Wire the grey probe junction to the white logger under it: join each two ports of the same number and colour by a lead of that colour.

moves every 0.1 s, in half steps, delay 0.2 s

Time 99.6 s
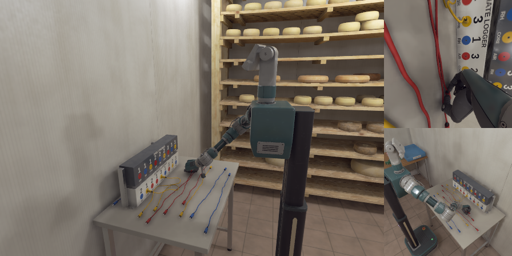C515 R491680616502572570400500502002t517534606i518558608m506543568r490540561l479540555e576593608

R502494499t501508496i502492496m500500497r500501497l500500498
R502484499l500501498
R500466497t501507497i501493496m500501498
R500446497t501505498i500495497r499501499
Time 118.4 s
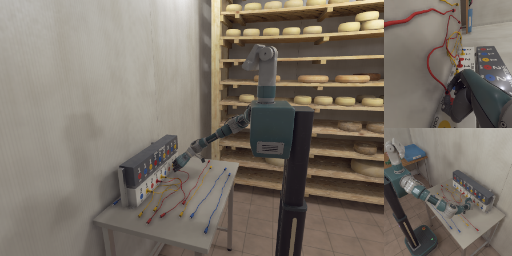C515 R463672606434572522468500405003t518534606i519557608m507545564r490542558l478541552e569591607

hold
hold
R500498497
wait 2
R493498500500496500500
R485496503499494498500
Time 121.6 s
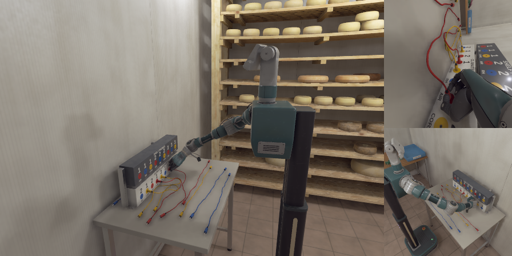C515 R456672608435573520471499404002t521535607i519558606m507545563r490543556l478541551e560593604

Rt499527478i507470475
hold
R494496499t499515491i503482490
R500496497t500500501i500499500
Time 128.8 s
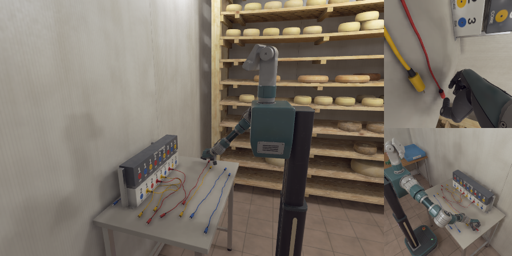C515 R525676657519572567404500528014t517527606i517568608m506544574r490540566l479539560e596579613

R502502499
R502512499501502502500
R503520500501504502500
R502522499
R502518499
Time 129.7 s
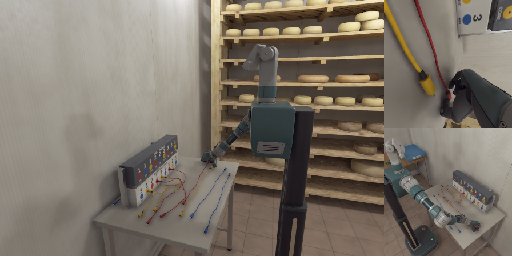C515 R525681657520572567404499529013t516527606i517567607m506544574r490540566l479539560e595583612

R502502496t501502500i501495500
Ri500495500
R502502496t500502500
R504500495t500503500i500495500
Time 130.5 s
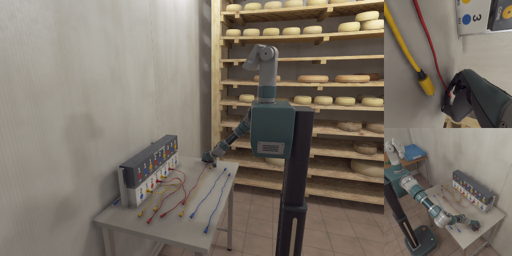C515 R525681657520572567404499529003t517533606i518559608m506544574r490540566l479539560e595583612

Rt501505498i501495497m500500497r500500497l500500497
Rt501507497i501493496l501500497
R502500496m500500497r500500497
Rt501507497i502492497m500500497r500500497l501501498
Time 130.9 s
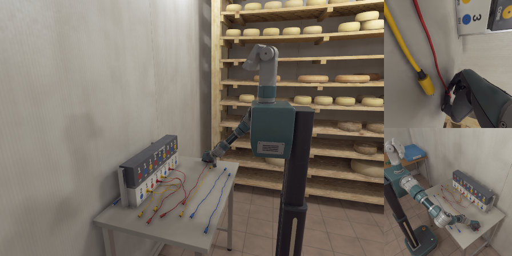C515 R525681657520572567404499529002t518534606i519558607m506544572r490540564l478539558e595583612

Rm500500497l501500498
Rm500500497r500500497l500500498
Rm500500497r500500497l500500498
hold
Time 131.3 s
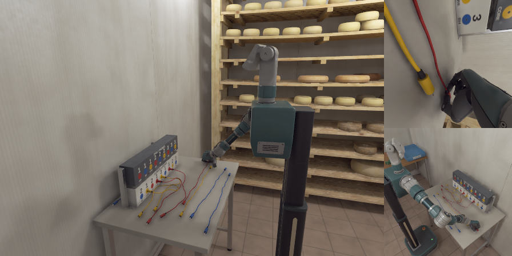C515 R525680657520572567404499529002t518534606i520558608m506544568r490540561l479540555e595583612

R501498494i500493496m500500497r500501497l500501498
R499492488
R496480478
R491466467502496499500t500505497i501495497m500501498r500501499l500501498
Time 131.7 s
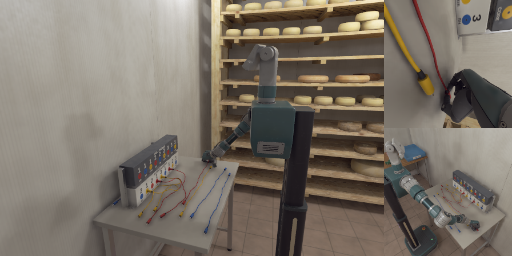C515 R525680657520572567404499529002t518534606i519557608m506544565r490541558l479540553e595583612

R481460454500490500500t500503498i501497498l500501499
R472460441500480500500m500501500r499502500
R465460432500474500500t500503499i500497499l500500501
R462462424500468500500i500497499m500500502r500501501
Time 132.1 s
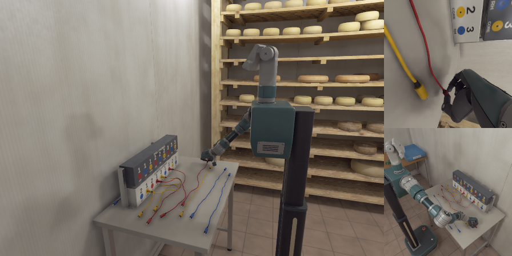C515 R522674650517572568403500524001t518535606i519557607m506545563r490542557l478542551e596579613

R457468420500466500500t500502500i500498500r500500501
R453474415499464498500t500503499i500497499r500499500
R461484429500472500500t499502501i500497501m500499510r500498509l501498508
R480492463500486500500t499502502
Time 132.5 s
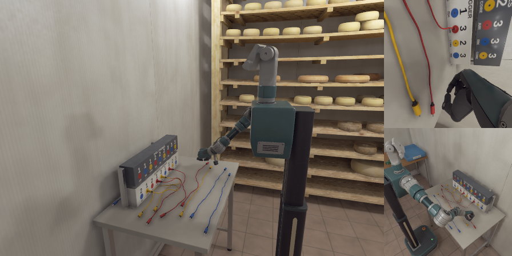C515 R512667634501572570400500502000t518538605i519554606m506545564r490543558l478542552e597575614

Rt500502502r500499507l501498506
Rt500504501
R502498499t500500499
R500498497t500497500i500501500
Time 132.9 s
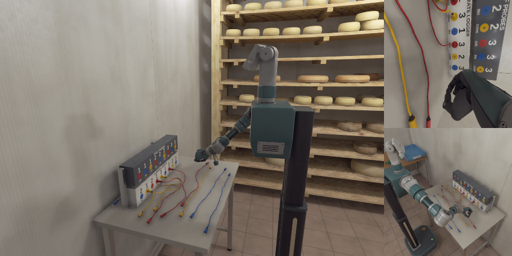C515 R508665627495572569400500492000t517540607i519552608m506543574r490540566l479539560e597576614

Rt500492501i499507500
Rt500489501i498513500
Rt500489501i498513500
hold
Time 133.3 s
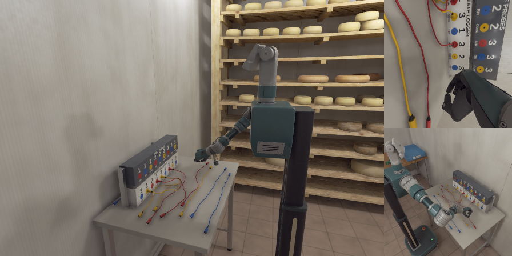C515 R508665627495572569400500492000t517535607i519556608m506544574r490540566l479539560e597576614

Rt500497499
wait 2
R502496496
R502494496
R502490499
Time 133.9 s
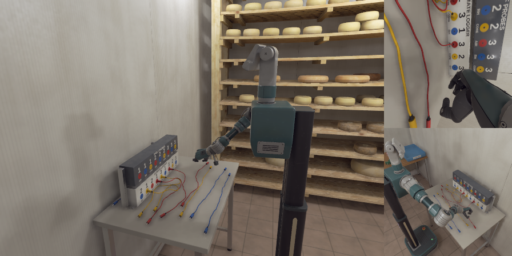C515 R508665627495572569400500492014t517527607i517567608m506544574r490540566l479539560e597576614

R502488499
R502488499
R502492499
R500494497
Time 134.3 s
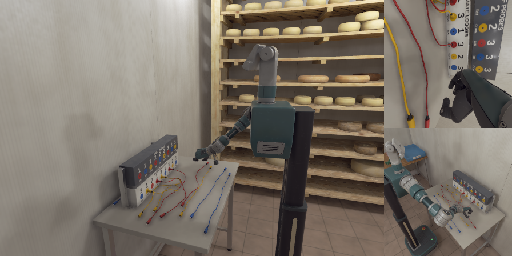C515 R508664627494572569400500492014t517527606i517567608m506544574r490540566l479539560e597575614

R500496497
hold
hold
hold
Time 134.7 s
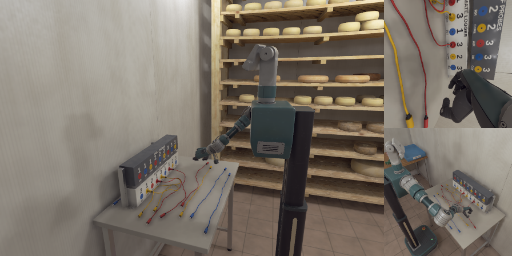C515 R508663627495572569400500492014t517527606i517567608m506544574r490540566l479539560e597574614

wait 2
R505502506500506500500
R511506519500512500500
R522512536500522500500
R529516550500532500500
R532520558501538502500
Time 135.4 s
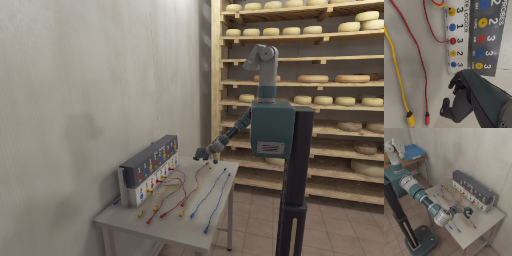C515 R509664630499572569400500498014t517527606i517567608m506544574r490540566l479539560e597574614

R531522559501540502500
R528528552500540500500
R525530544500540500500
R520532535502538499500
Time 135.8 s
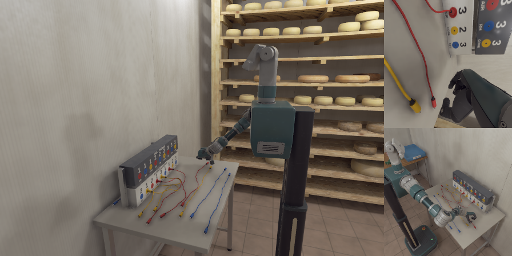C515 R517669643517572567403500525014t517527606i517567608m506544574r490540566l479539560e596578613

R516530528502536499500
R510522517500528500500
R507512510501518502500
R505504504
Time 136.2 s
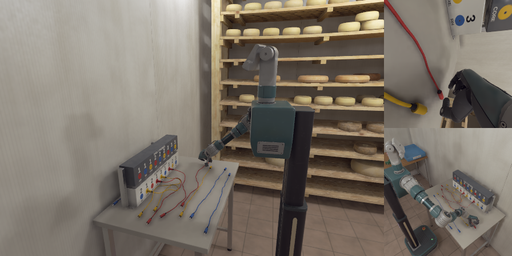C515 R521676650535572560413500550014t517527606i517567608m506544574r490540566l479539560e592587611

R503500500
R502500499500500500500
hold
hold
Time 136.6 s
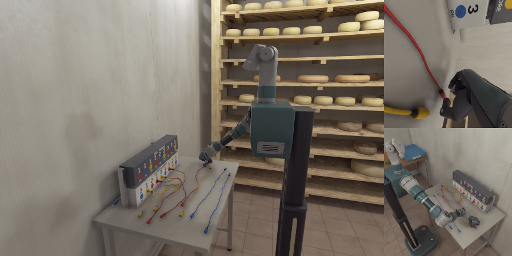C515 R522677651538572558416500555014t517527606i517567608m506544574r490540566l479539560e591589610

hold
R501502494
R500508490500496500500
R501516487
R502518489
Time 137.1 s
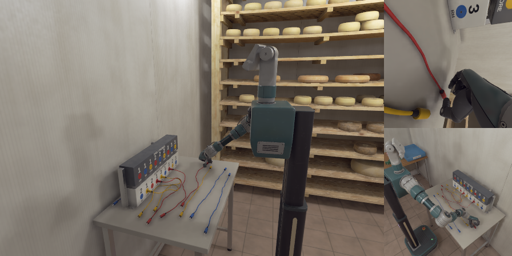C515 R522678651538572558416500554014t517527606i517567608m506544574r490540566l479539560e591590610

R502516493500498500500
R502508499
Rt501505500i501495500
R502502499500500500500
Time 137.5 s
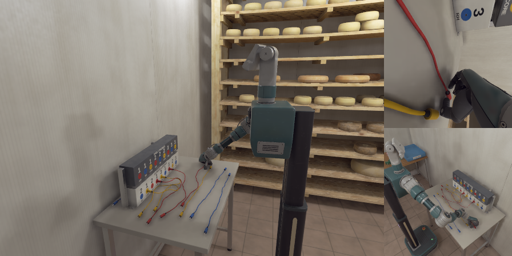C515 R521681649536572559415500553013t517527606i517567608m506544574r490540566l479539560e590592609

R502500496
Ri500495500
Ri500495500
Rt500501500i500495500
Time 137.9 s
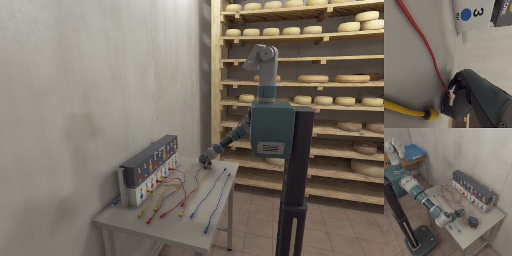C515 R521681649536572559415500553007t517531606i518563608m506544574r490540566l479539560e590592608

R503500498t500503500i501495500
Rt500503500i501495500
Ri500497500
Rt500501499i500498499m500500499r500500499l500500499
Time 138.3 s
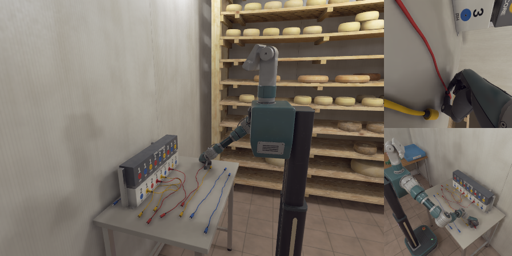C515 R521680649536572559415500552003t517533606i518558608m506543574r490540566l479539560e590592609

R503500498t501504497i501495497m500500497r500500497l500500498
Rt501507496i501493495l501500497
Ri501493496m500500497r500500497
Rt501508497i502492496m500500497r500500497l501501497
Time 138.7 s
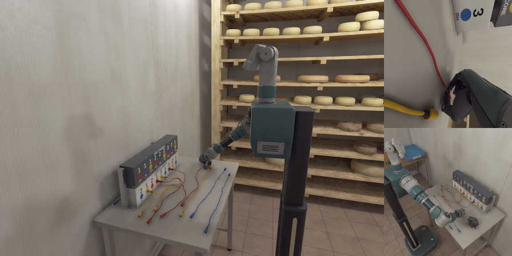C515 R521680649536572559415500553002t518534606i518558608m506544572r490540564l479539558e590592609

Rt500505498i501494497m500500497
Rt500506498i501493497m500500497r500500497l500500498
Rt501507497m500500497r500500497l500500498
R501496494t501503499i501496499m500500497l500500498
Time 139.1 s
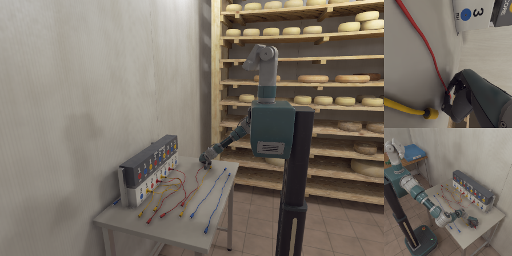C515 R521680649536572559415500553002t518534606i519558608m506544569r490540561l479540555e591592609

R499490491i501495498m500500497r500501498l500501498
R495480484i501496498
R491468474500496500500t500503498m500501499l500501499
R483462460500490500500r500502499
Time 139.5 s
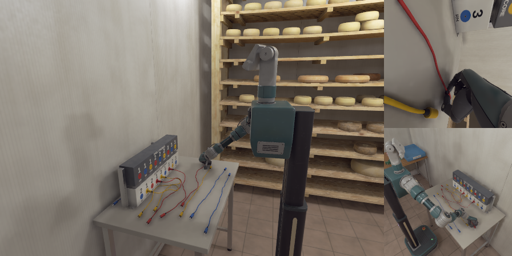C515 R521680648536572559415500552002t518534606i519557608m506544565r490540558l479540553e591591609

R477460448502482499500
R468462436502472499500
R465464432500466500500
R461468427500462500500
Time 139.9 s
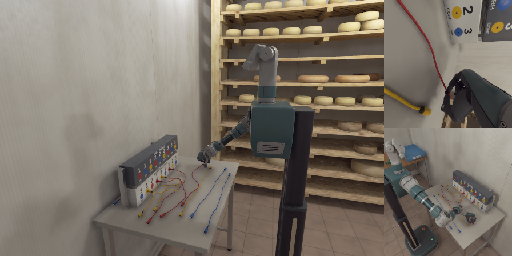C515 R517672640531572563410500544002t518534606i519557608m506545564r490543557l478541552e592588610

R460472425500462500500
R456480423500462500500
R455490421500462500500
R453498418500462500500
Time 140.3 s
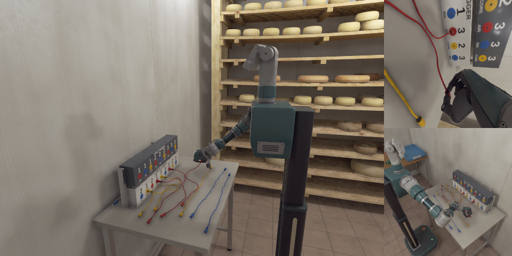C515 R508666625513572569402500519002t518534606i519557608m506545564r490543557l478541552e593585611

R451500417498462501500e481516494
R451502417498462501500
R451502417500462500500
R451502417500462500500
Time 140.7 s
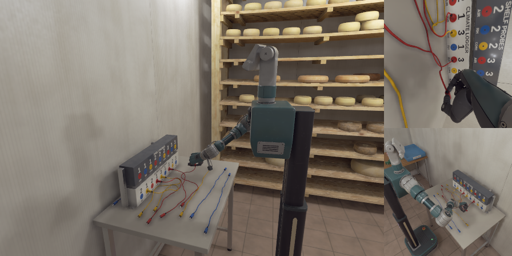C515 R497665608494572569400500491002t518534606i519557608m506545564r490543557l478541552e590589610

R450502418500462500500
R450502418500462500500
R451502417500462500500
R451502417498462501500m500500501r499500501l500500501e463514490
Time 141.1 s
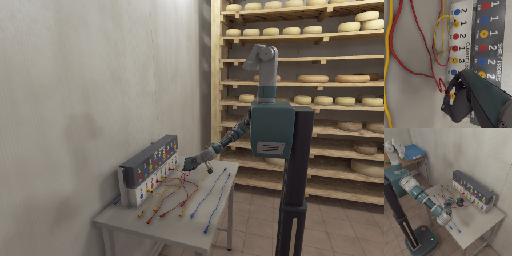C515 R485666591475572565407500464002t518534606i519557608m506545564r490543557l478541552e585594608

R451502417497462500500
R450502418500462500500t500504498i501495497
R450502418500462500500t500505498m500500499r500500499l500501499
R451502417498462501500i501494496m500500498r500500498
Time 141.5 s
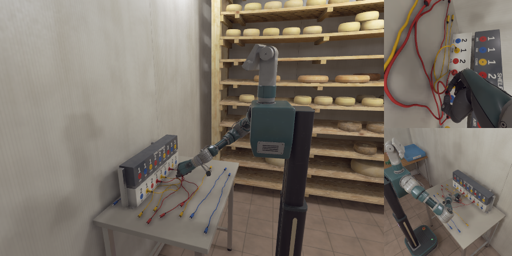C515 R474666573458572556420500440002t518534606i519557608m506545565r490543558l478541553e577598605

R453502418498462501500i501495497
R452504424500462500500i501494496r500501499l500500499
R449506433499462498500t500506497i501493496
R447512452499464498500t500507497i501492496
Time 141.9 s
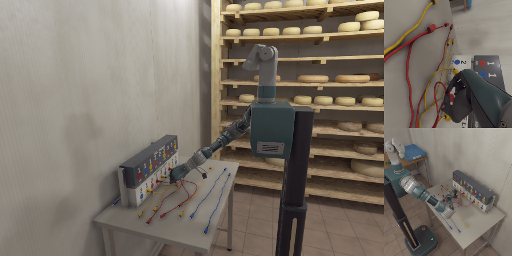C515 R463667555444572542439500420002t518534606i519557608m506545563r490543557l478542552e567600602

R448518476498466501500t500508496
R449520498498472501500
R454516511500482500500i502492495
R462510513500490500500
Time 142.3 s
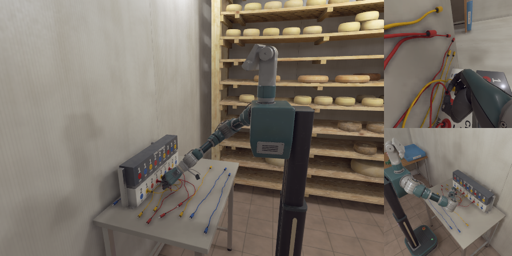C515 R453670547436572528459500409002t517534606i518557608m506545563r490543556l478542551e552596599

R476506508t501506497i501493496r500500499
R488502504t501504498i500495497m500501499
R496500498t500503499i500496498m500501500r500499500l501500500
Rt500503499m500500501r500499501l501500501
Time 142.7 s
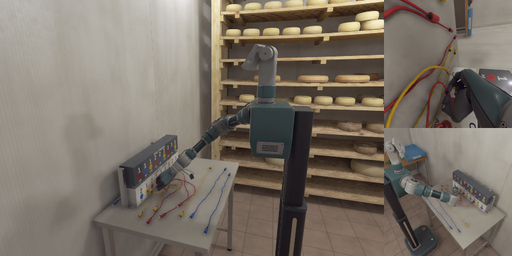C515 R444672549434572522468500405002t517534606i519557608m506545563r490543556l478542551e542591596

Rm500499502
Rr500500501
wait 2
R502500499
hold
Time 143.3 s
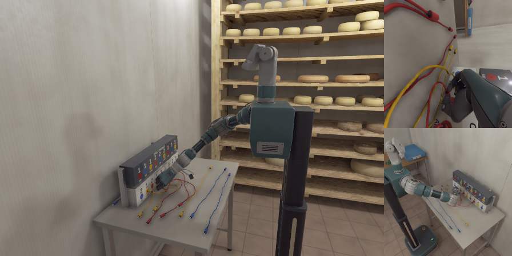C515 R444673549434572522468500405002t517534606i518557608m506544564r490542557l478542552e542590596

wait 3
R494494499499498498500
R488490501499494498500
R485490503
R491498501
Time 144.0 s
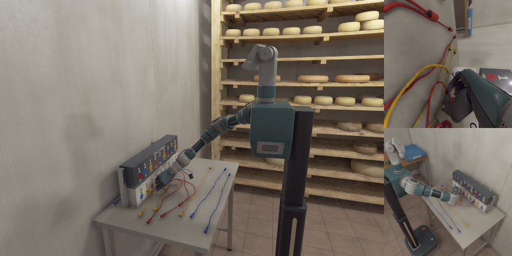C515 R443673549434572522468500405002t517534606i518557608m506544564r490542557l478542552e541590596

R494498499
R496498498
R494498499
R496500501
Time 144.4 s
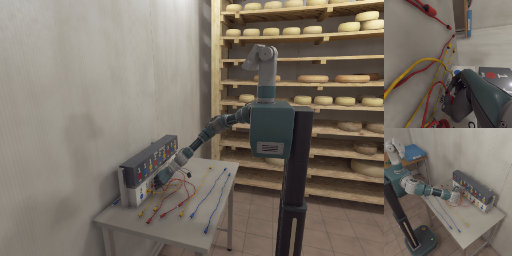C515 R440671550434572520471500404002t517534606i518557608m506544564r490542557l478542552e537586595

R497498500
hold
hold
hold
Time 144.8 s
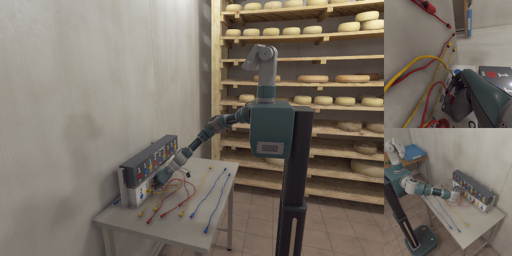C515 R439672550434572520470500404002t517534606i518557608m506544564r490542557l478542552e536586594

R499498498t501507497i502493496m500500501r500500501l501499501
Rt502512494i503488493
R497498500t502515492i503485491m500501500r499500500
R499498498i500486490m500501499r500500499l500501499
R498498497t502520489i498484489m500500498r500501498
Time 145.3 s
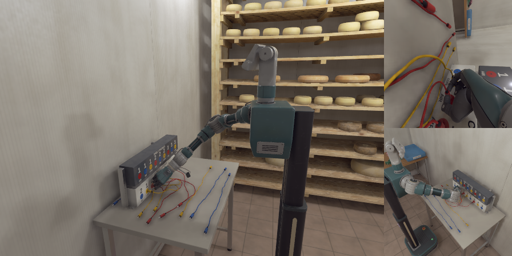C515 R439671550434572520470500404002t518534606i519557608m506544565r490542558l479541552e536586594

R496498501t504523486i503480485m500500498
R494496502t504526482i504478482l500500499
R492496503t504528479i506475480
R494498505t505531475i507474477
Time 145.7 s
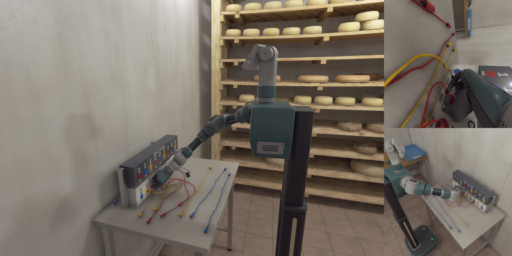C515 R439671550434572520471500404002t518534607i519557608m506545563r490543557l478542552e535585594

R494498505t505532474i507473476
hold
hold
R492498503
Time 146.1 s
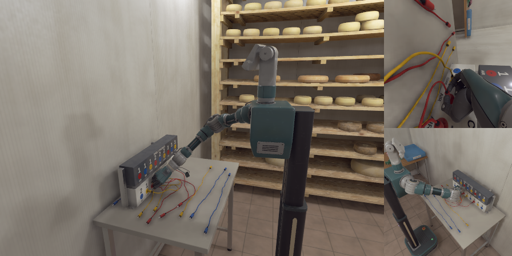C515 R438671551434572520471500404002t518534607i519557608m506545563r490543556l478541551e534585593

hold
R491498504
R489498505
R489498505
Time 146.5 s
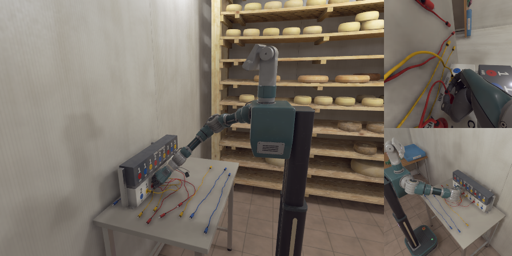C515 R438671551434572520471499404002t519534608i519557608m506545563r490543556l478541551e534585593

R488498507
hold
Rt502531473i507473479
hold
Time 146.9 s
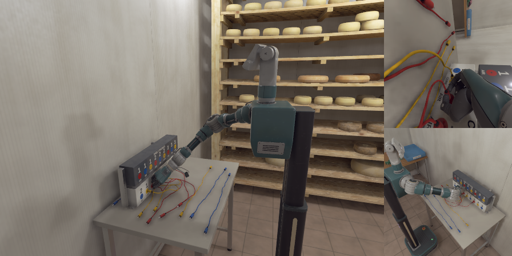C515 R437671551434573520471499404002t521534608i519557606m506545563r490543556l478541551e533584593

hold
R494496505
R491496504
R489496505
